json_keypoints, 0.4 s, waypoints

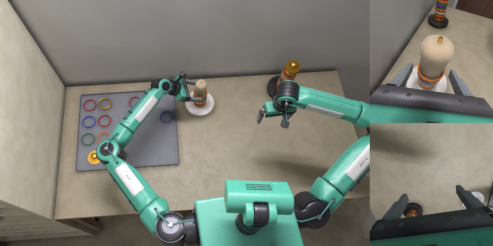R 451 -218 1071, 0 0 -100, 0 100 0, 110. L 716 50 908, 8 -81 -58, -100 -10 -1, 84. Base. Camera -56 220 2281, 41 -6 -91, -15 -99 0
{"right": {"points": [451.7, -218.6, 1191.0, 451.4, -283.5, 1071.0, 451.4, -153.5, 1071.1]}, "left": {"points": [705.5, 146.9, 977.6, 663.9, 44.7, 907.5, 767.3, 54.9, 908.2]}, "base": [0.0, 0.0, 0.000]}

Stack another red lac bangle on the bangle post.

{"right": {"points": [451.5, -217.9, 1191.2, 451.3, -282.9, 1071.2, 451.3, -152.9, 1071.2]}, "left": {"points": [707.4, 310.7, 994.2, 675.0, 205.1, 924.3, 777.0, 224.4, 925.0]}, "base": [-0.1, -0.1, -0.001]}
